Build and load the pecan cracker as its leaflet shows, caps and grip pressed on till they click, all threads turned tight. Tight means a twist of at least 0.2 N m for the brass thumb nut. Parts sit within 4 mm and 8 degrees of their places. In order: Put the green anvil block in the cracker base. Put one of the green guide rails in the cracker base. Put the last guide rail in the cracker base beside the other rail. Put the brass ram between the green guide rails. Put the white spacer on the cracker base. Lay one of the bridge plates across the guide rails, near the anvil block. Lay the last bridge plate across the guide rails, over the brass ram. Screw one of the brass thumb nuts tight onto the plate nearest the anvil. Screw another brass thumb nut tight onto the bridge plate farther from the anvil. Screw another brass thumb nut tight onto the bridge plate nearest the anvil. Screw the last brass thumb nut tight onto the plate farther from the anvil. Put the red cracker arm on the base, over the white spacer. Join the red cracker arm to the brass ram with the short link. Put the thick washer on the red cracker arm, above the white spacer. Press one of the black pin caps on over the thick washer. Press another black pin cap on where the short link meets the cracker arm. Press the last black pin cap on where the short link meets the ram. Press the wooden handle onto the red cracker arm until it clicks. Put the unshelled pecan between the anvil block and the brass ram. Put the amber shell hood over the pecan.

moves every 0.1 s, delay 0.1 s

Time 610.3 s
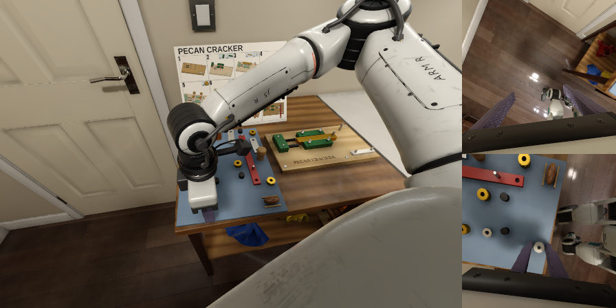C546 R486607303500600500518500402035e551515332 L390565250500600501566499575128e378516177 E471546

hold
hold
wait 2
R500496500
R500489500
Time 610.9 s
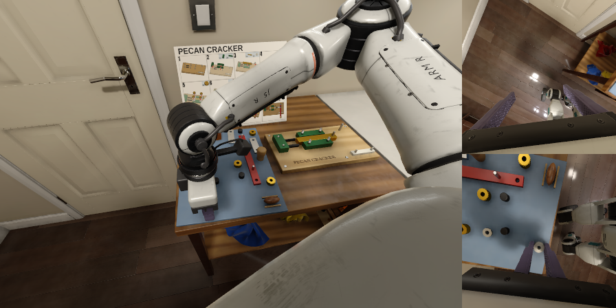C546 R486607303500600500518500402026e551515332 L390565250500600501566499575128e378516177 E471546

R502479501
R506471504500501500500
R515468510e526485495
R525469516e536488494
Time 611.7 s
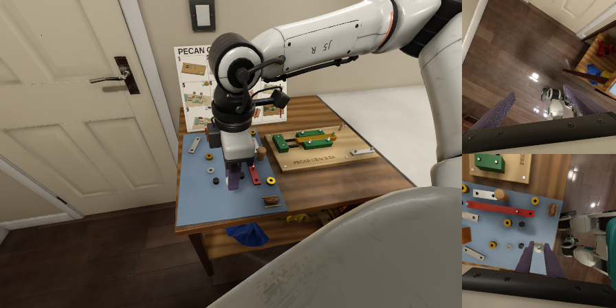C546 R503588315499600500517500401026e574510327 L390565250500600501566499575128e378516177 E471546

R541500529
R541500529500501499500
R542500529e535514482
R542501529e534513480
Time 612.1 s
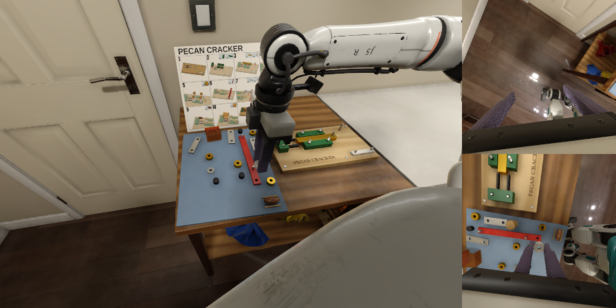C546 R522588328499600499516499401026e595518321 L390565250500600501566499575128e378516177 E471546

R541500528
R541500529
R541500529501501499500
R541500529
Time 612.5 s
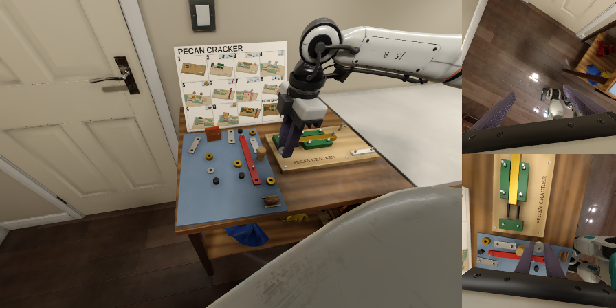C546 R540587340499600499516499401026e609525312 L390565250500600501566499575128e378516177 E471546

R541500529
R541500529
R541500529
R541500529
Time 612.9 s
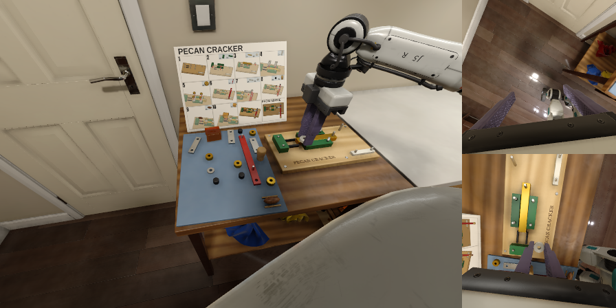C546 R559587353499600499516500401026e615531306 L390565250500600501566499575128e378516177 E471546

R542500529
R542500529501501499500
R541500529
R540500529
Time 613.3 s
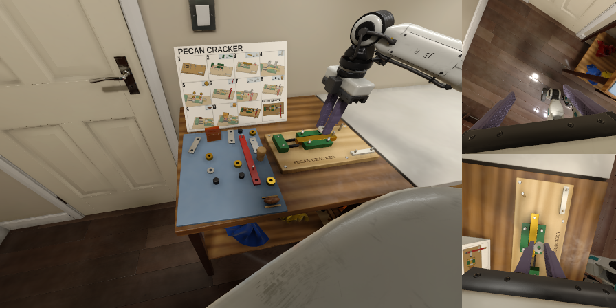C546 R578588366499600499515500401026e617533303 L390565250500600501566499575128e378516177 E471546

R541500529
R540501529e492492508
R537502528e491491510
R534502525e489491513
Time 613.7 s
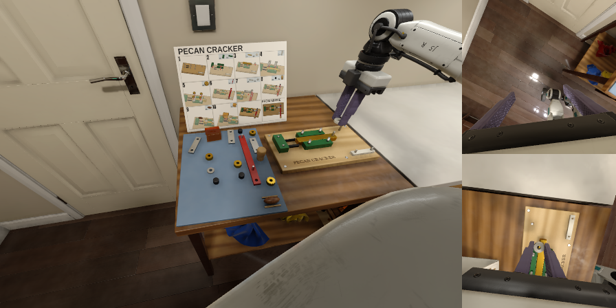C546 R596588378499600499515499401026e615531306 L390565250500600501566499575128e378516177 E471546

R525506519
R515507513
R507508507
R502508503
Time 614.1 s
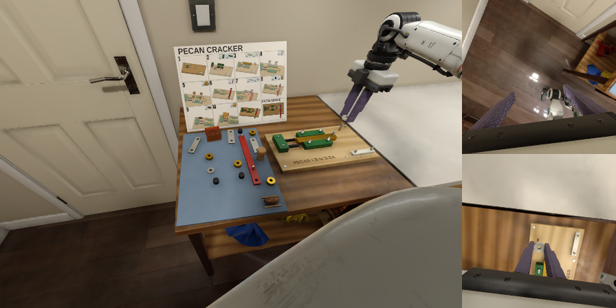C546 R606591385500600500515500401026e612529310 L390565250500600501566499575128e378516177 E471546

R500507501
R500505500
R500503500
hold
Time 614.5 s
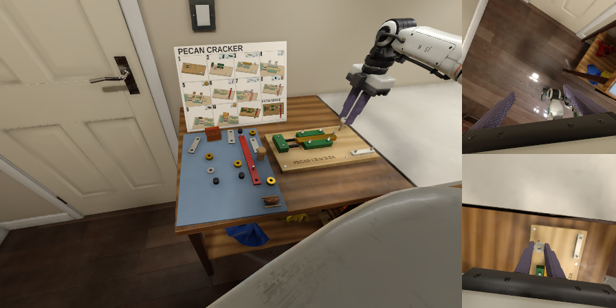C546 R606593385500600500515500401026e611529310 L390565250500600501566499575128e378516177 E471546

hold
hold
R499503501
R500507501
R500508500
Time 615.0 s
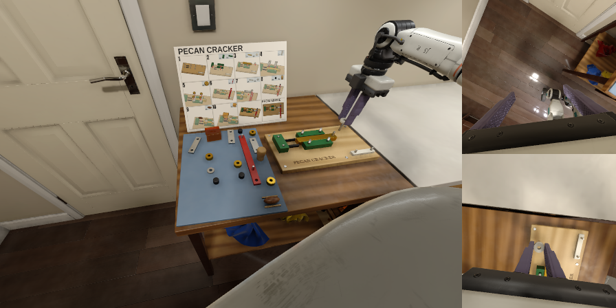C546 R606595385500600500515500401026e611529310 L390565250500600501566499575128e378516177 E471546

R500507500
R500506500
R500505500
R500503500
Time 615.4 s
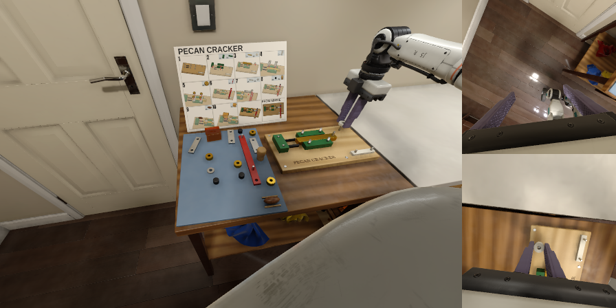C546 R606598385500600500515500401026e611530310 L390565250500600501566499575128e378516177 E471546

hold
hold
R500501500
R500503500
R500507500
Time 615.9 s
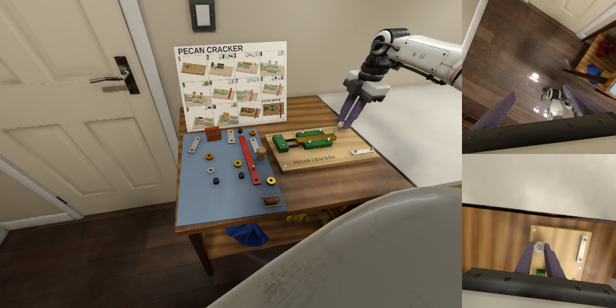C546 R606599385500600500515500401026e612530310 L390565250500600501566499575128e378516177 E471546

R500509500
R500510500
R500510500
R500507500
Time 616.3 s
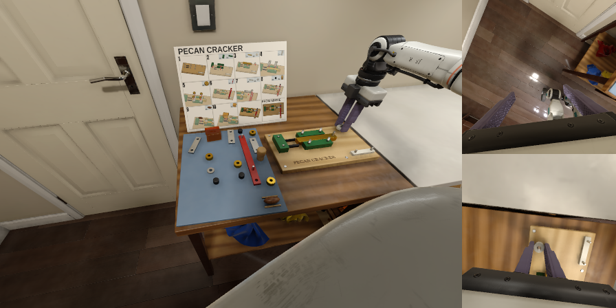C546 R606603385500600500515500401026e611531310 L390565250500600501566499575128e378516177 E471546

R500504500500500500510
R500502500500500500505
hold
hold
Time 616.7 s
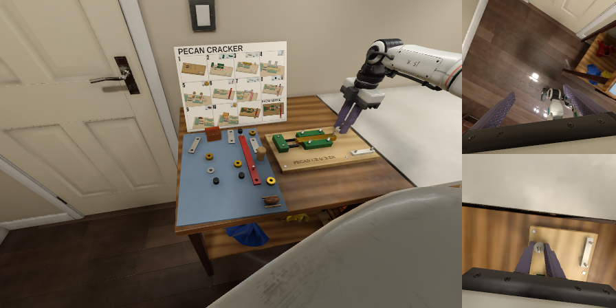C546 R606604385500600500515500401026e611532310 L390565250500600501566499575128e378516177 E471546

hold
hold
R500499500
R500494500
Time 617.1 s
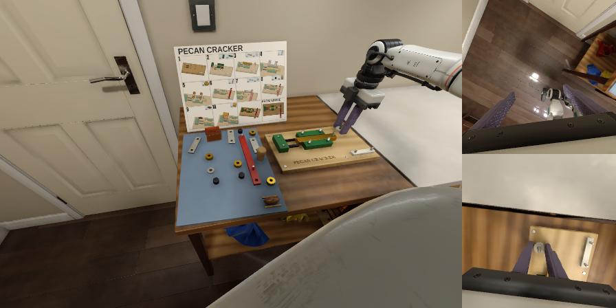C546 R606604385500600500515500401031e611532310 L390565250500600501566499575128e378516177 E471546

R500488500
R498479499
R493472500500501500540
R478476499500501500540
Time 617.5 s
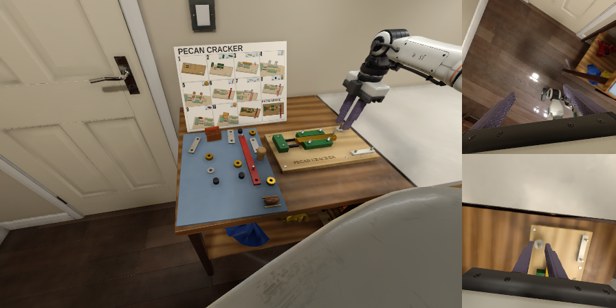C546 R605597385500600501514500401031e612531310 L390565250500600501566499575128e378516177 E471546

R462485498500501500540
R453492497499501500540
R449496497499501500540
R448499497500501500500e488491510
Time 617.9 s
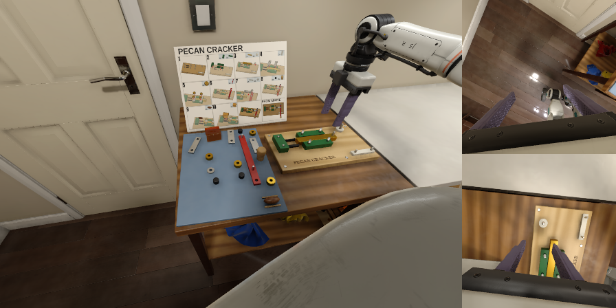C546 R588591384500600500513500401071e610529312 L390565250500600501566499575128e378516177 E471546

R448500496e486490511
R448500497500501501500
R448500497
R448500497500501501500
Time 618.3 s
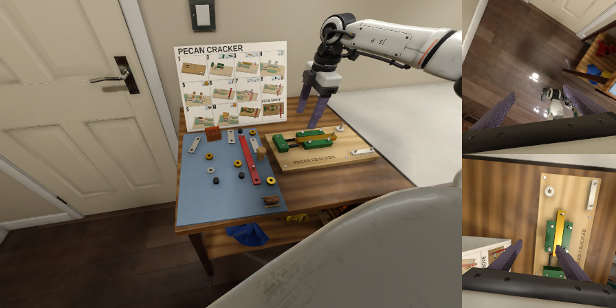C546 R565591383501600500511500401088e603525317 L390565250500600501566499575128e378516177 E471546

R448500496500502501500
R448500497
R447500497500501500500e469492515
R448500497500501500500e466490514
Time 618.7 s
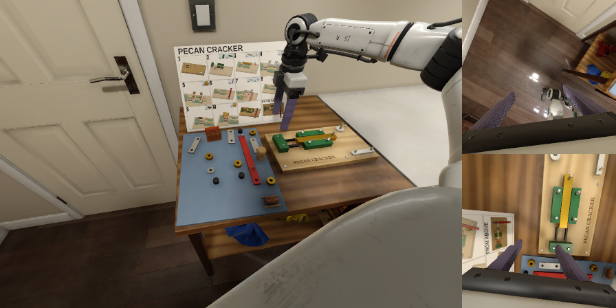C546 R541591382500600500509500400088e592522324 L390565250500600501566500575128e378516177 E471546

R449500497
R448501497500501501500
R449502497
R453503498
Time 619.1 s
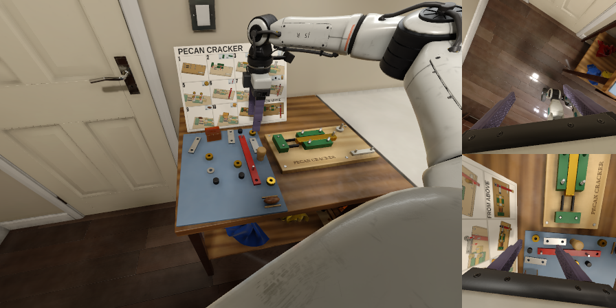C546 R518591380500600500507500400088e576519330 L390565250500600501566500575128e378516177 E471546

R459506498
R471509498
R483510499
R493508500
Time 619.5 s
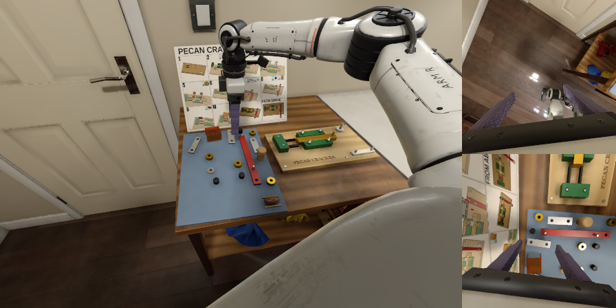C546 R502594379500600500507500400088e561520333 L390565250500600501566499575128e378516177 E471546

R498505500
R500503500
hold
hold
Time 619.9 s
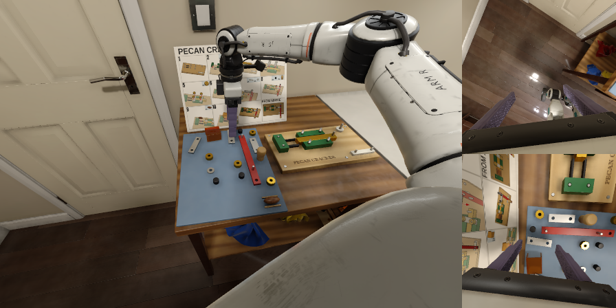C546 R501596379500600500507500400088e560521333 L390565250500600501566499575128e378516177 E471546

hold
R500503500
R500506499
R500511499
R500516499
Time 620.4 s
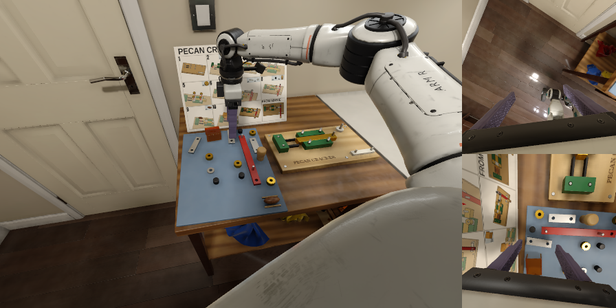C546 R501598379500600500507500400088e560522333 L390565250500600501566499575128e378516177 E471546

R500518500
R500517500
R500513500
R499508500
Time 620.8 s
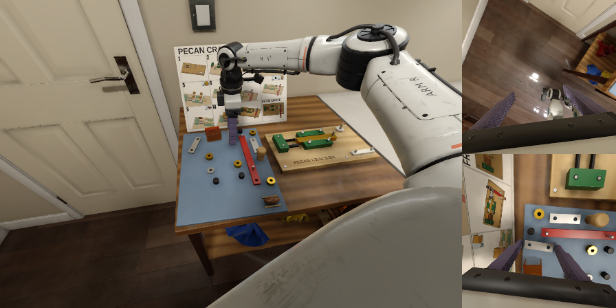C546 R501606379500600500507500400088e560525334 L390565250500600501566499575128e378516177 E471546

hold
hold
R500500500500501500476
hold
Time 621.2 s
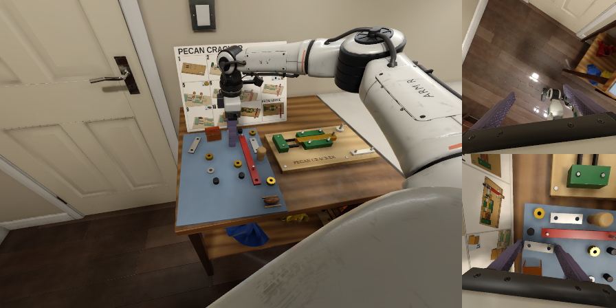C546 R501607379500600500507500400088e560526334 L390565250500600501566499575128e378516177 E471546

R500500500500500500500
hold
hold
hold
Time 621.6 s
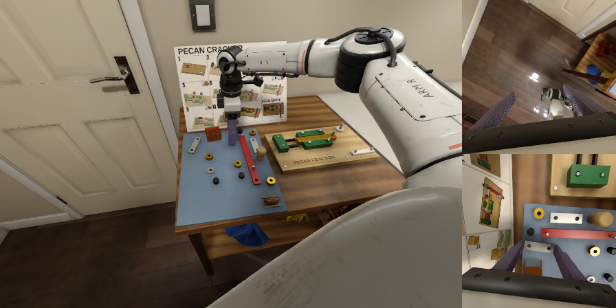C546 R501607379500600500507500400077e560526334 L390565250500600501566499575128e378516177 E471546

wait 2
R500494500
R500487500
R500477500e501488498
R503469500500499500500e503483497
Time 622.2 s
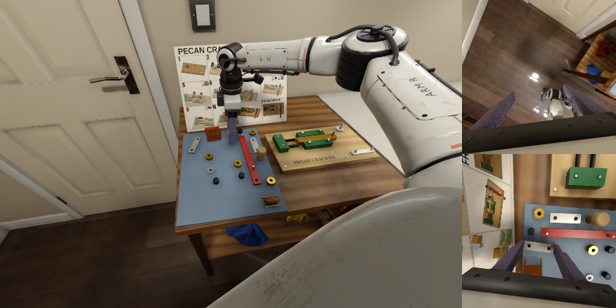C546 R501605379500600500507500400077e560525334 L390565250500600501566499575128e378516177 E471546

R512466498500498500500
R523468496500498500500
R537476494500498500500
R546485492499497500500
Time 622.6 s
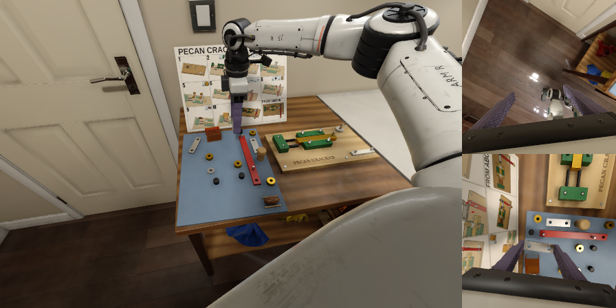C546 R506591378500600501509501400077e566518332 L390565250500600501566499575128e378516177 E471546

R550493491499497500500
R551498492499497499500
R552500492499497499500
R552500491
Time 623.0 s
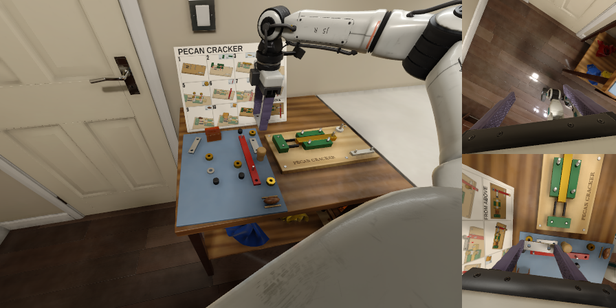C546 R528587374499600500514501401077e586519326 L390565250500600501566499575128e378516177 E471546

R551500491500498499500
R550501492500497499500
R547502492
R543503493
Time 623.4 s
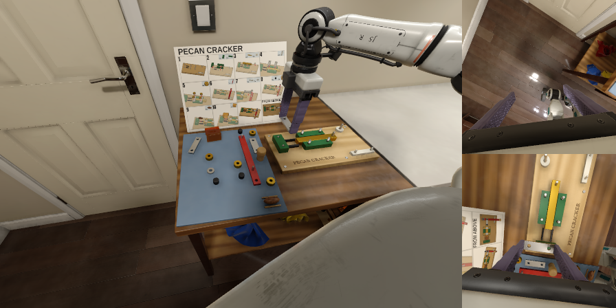C546 R551587371500600501518501402077e603524317 L390565250500600501566499575128e378516177 E471546

R533505495
R521508496
R510509498
R502508500
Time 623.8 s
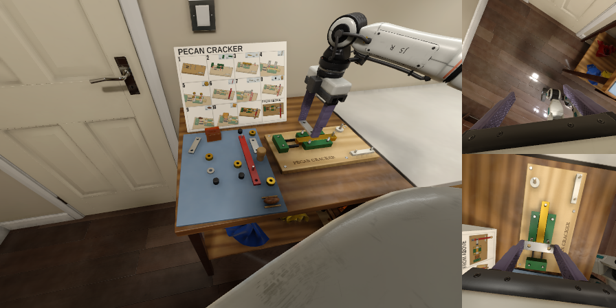C546 R565589368500600500518500402077e612529309 L390565250500600501566499575128e378516177 E471546

R500507500
R500505500
R500503500
hold
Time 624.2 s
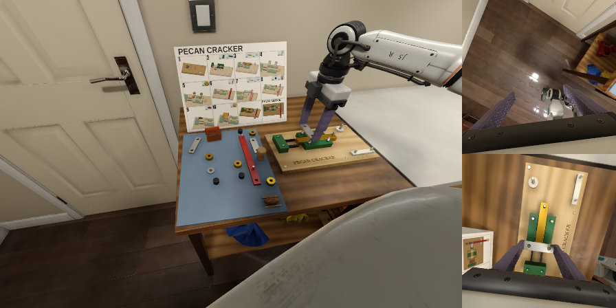C546 R566593368500600500518500402077e613530309 L390565250500600501566499575128e378516177 E471546

hold
R500500500
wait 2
R500503500
R500506500
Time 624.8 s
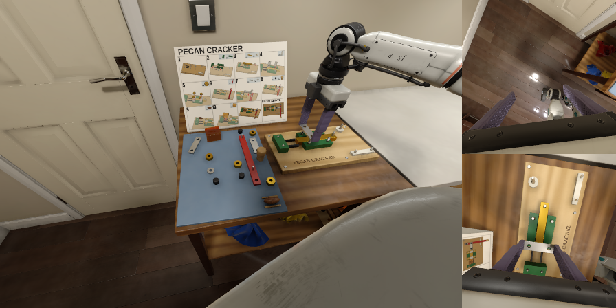C546 R566593368500600500518500402077e613530309 L390565250500600501566499575128e378516177 E471546

R500509500
R499510500
R499508500
R500506500
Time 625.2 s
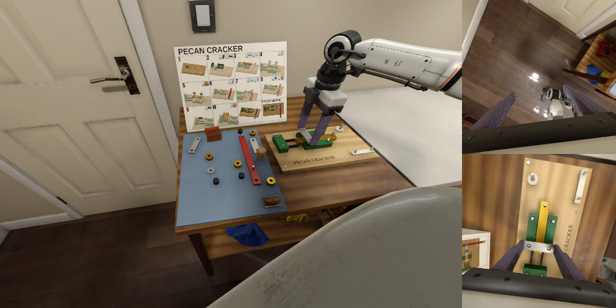C546 R566597368500600500518500402077e613531309 L390565250500600501566499575128e378516177 E471546

R500506500
R500506500
hold
hold
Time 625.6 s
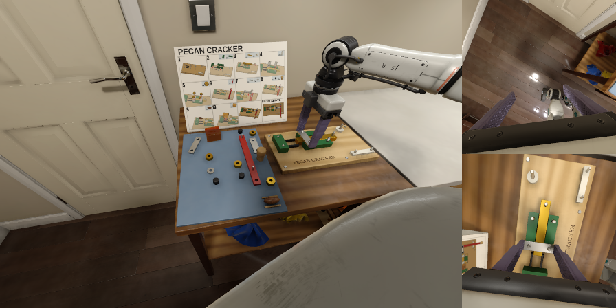C546 R566600368500600500518500402077e613531309 L390565250500600501566499575128e378516177 E471546

R500500500
hold
R500500500500500500510
R500500499500500500506
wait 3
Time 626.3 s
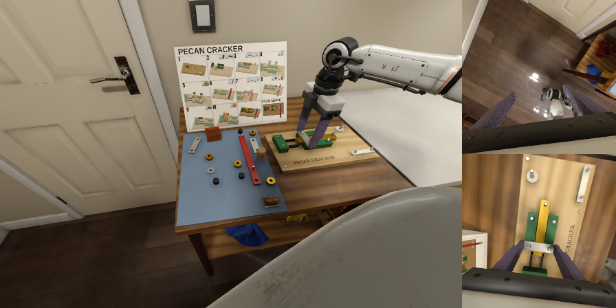C546 R566600368500600500518500402083e613531309 L390565250500600501566499575128e378516177 E471546

hold
R500499501
R500495501
R499491500500501500500
R498486499500505500500e499494500
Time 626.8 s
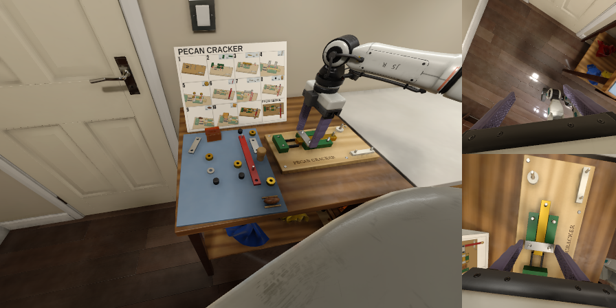C546 R566598368500600500517500402083e613531309 L390565250500600501566499575128e378516177 E471546

R494482499500511500460
R485484500500520500460
R476489499500529500460
R470494499500535500500
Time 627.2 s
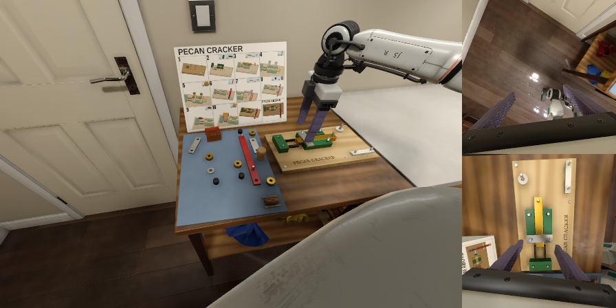C546 R561592368500600500493500400075e611528310 L390565250500600501566499575128e378516177 E471546

R467496499500538500463e482487514
R465498499500539501500
R465499500500540501500
R465500499500540501500
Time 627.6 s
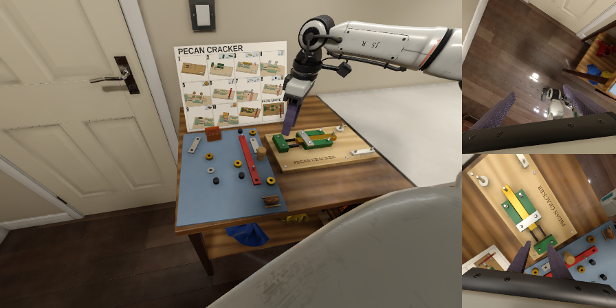C546 R546590367500600500439500421043e603523316 L390565250500600501566499575128e378516177 E471546

R465501499500539500500
R466503499500535500500
R469505499500530500500e479492510
R474507499501522501500e482493508
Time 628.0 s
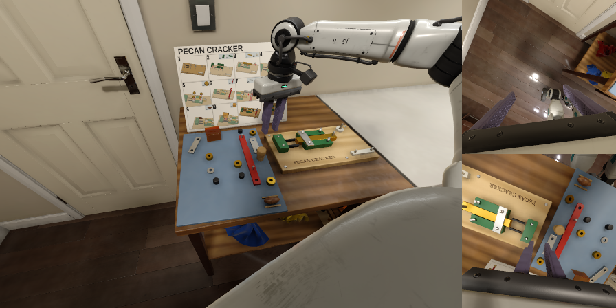C546 R531591367501600500406501465028e593520323 L390565250500600501566499575128e378516177 E471546

R479508499501513501500
R486510499500506500500
R492511500
R497510501
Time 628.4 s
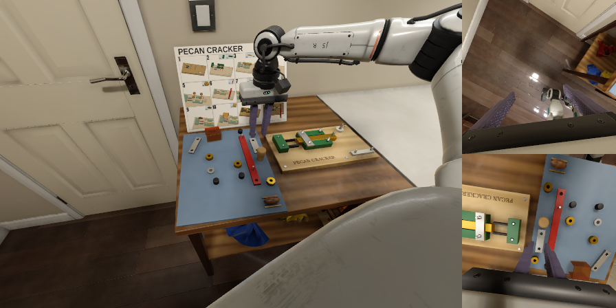C546 R523595366501600500401501483028e586518326 L390565250500600501566499575128e378516177 E471546

R500508500
R500505500
R500503500
R500502500
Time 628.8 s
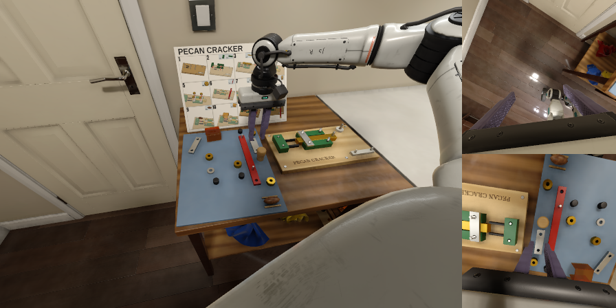C546 R522598367500600500402500483028e585520327 L390565250500600501566499575128e378516177 E471546

hold
hold
hold
R500503500
R500508500
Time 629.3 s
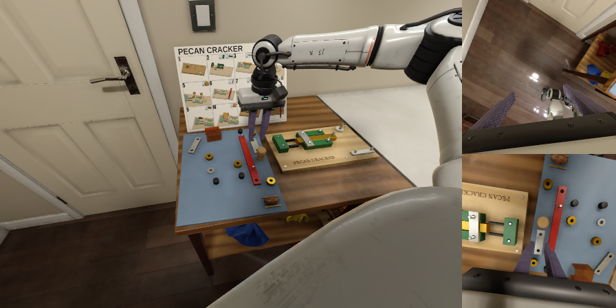C546 R522599367500600500402500482028e585520327 L390565250500600501566499575128e378516177 E471546

R500515500
R499519499
R499516499
R500510500
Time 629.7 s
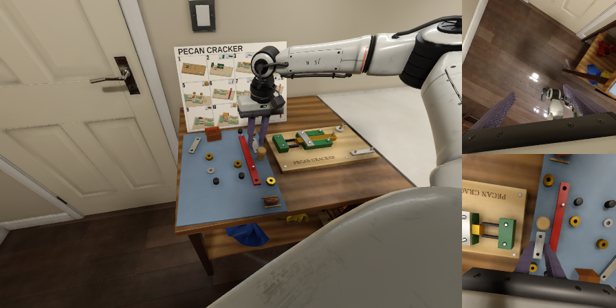C546 R522605366501600500402500482028e585522328 L390565250500600501566499575128e378516177 E471546

R500505500
hold
R500500500
R500500500500500501482
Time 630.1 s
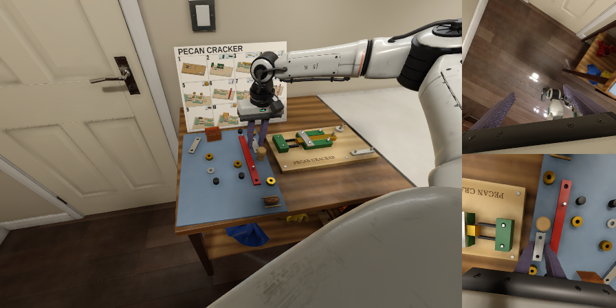C546 R522607366500600500402500482028e584523328 L390565250500600501566499575128e378516177 E471546

hold
hold
hold
hold
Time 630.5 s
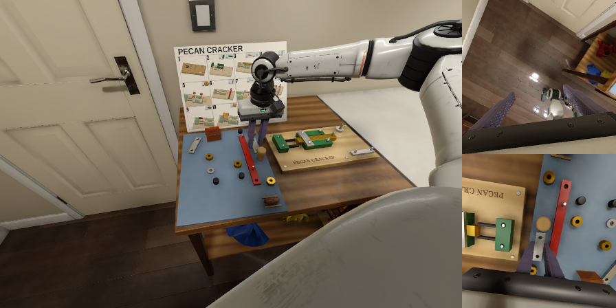C546 R522607366500600500402500482023e585523328 L390565250500600501566499575128e378516177 E471546

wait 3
R500495500
R500489500
R502480500
R505472501
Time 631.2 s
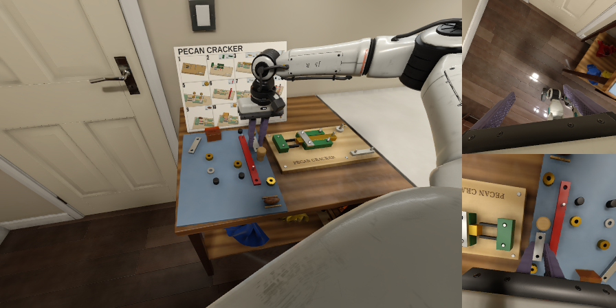C546 R522605366500600500402500483023e585523327 L390565250500600501566499575128e378516177 E471546

R514467501
R524467502e517490489
R534474502
R542483503
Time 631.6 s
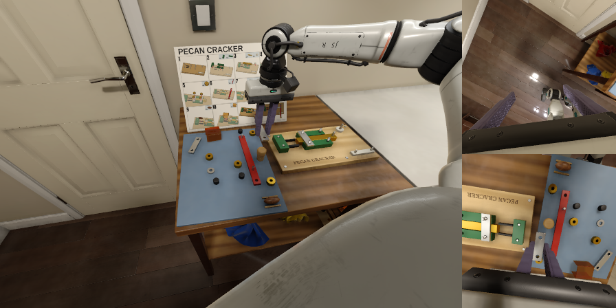C546 R528592367499600500402499483023e591519324 L390565250500600501566499575128e378516177 E471546

R546491504
R548496504
R548499503
R547500503500500499500
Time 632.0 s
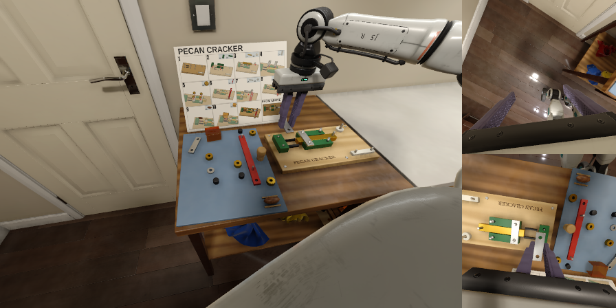C546 R548586368499600500402499482023e603522316 L390565250500600501566499575128e378516177 E471546

R547501504
R547501504
R544502504
R538503503
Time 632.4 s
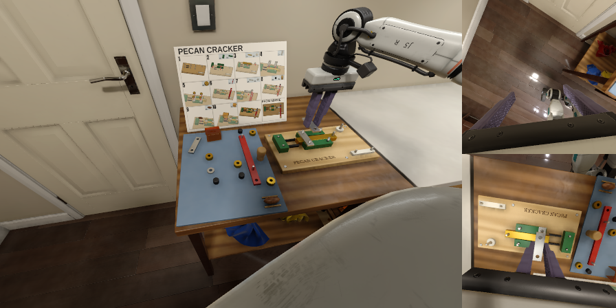C546 R570587370499600500402499482023e613528309 L390565250500600501566499575128e378516177 E471546

R528506502
R518508502
R509508501
R502508500
